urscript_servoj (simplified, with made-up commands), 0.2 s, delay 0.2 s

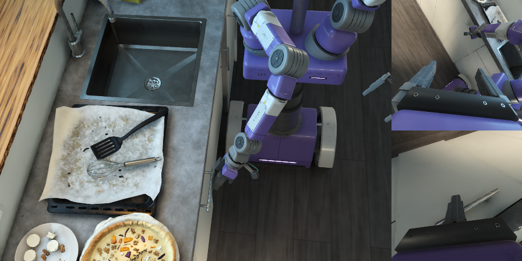R joints -33 81 -54 92 -5 8 117, 575 -253 616, 38 -47 -80, 91 5 40, 0. L joints 9 3 -20 117 37 60 93, 388 242 917, 33 -66 -68, -65 -68 35, 94. Torso joints 257. Camera 1238 -130 2164, -49 -12 -86, -13 99 -7
right: servoj([-0.5748, 1.4098, -0.9443, 1.6039, -0.0869, 0.1358, 2.0466])
right: rq_move(255)
left: servoj([0.1591, 0.0467, -0.3519, 2.0491, 0.6371, 1.0389, 1.6180])
left: rq_move(0)
set_torso([0.257])

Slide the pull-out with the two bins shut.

right: servoj([-0.5497, 1.3991, -0.9460, 1.6069, -0.0930, 0.1198, 2.0303])
right: rq_move(254)
left: servoj([0.1586, 0.0465, -0.3515, 2.0495, 0.6368, 1.0382, 1.6188])
